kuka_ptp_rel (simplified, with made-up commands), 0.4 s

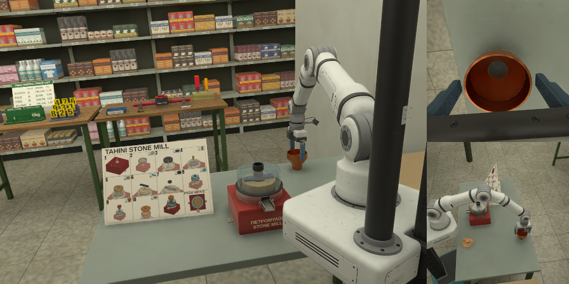R joints 29 63 70 0 47 83, 643 -330 82, 0 0 -100, -93 38 0, 110. Torso joints 589. Base. Camera -403 692 648, 83 -46 -32, -50 -86 -8

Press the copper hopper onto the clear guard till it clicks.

PTP_REL {A1 -0.04, A2 0.68, A3 -0.28, A4 0.00, A5 -0.39, A6 0.04}
